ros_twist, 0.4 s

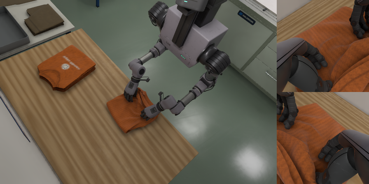R 264 -72 26, -8 19 -98, 97 26 -3, 32, tips 15 25 124, 23 71 126, 5 73 125, -13 70 122, -33 70 110. L 267 76 26, -9 -19 -98, -96 26 4, 33, tips 15 -25 125, 23 -71 126, 5 -75 125, -13 -69 122, -33 -70 110. Base. Camera 923 413 1362, -45 -31 -84, -74 65 16

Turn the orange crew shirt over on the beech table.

right_twist: {linear: {x: -0.012, y: -0.004, z: -0.001}, angular: {x: 0.00, y: -0.02, z: 0.00}}
right_gripper: {position: 0.064}
right_thumb: {thumb_x: 0.001, thumb_y: -0.028, thumb_z: -0.002}
right_index: {index_x: 0.000, index_y: 0.013, index_z: -0.002}
right_middle: {middle_x: 0.000, middle_y: 0.016, middle_z: -0.002}
right_ring: {ring_x: -0.002, ring_y: 0.028, ring_z: -0.004}
right_little: {little_x: -0.003, little_y: 0.015, little_z: 0.000}
left_twist: {linear: {x: -0.010, y: 0.002, z: 0.000}, angular: {x: -0.01, y: -0.02, z: 0.00}}
left_gripper: {position: 0.062}
left_thumb: {thumb_x: 0.002, thumb_y: 0.024, thumb_z: -0.002}
left_index: {index_x: 0.001, index_y: -0.015, index_z: 0.000}
left_middle: {middle_x: 0.000, middle_y: -0.014, middle_z: 0.000}
left_ring: {ring_x: -0.002, ring_y: -0.030, ring_z: -0.003}
left_little: {little_x: -0.005, little_y: -0.017, little_z: 0.000}
cmd_vel: {linear: {x: 0.000, y: 0.000}, angular: {z: 0.000}}
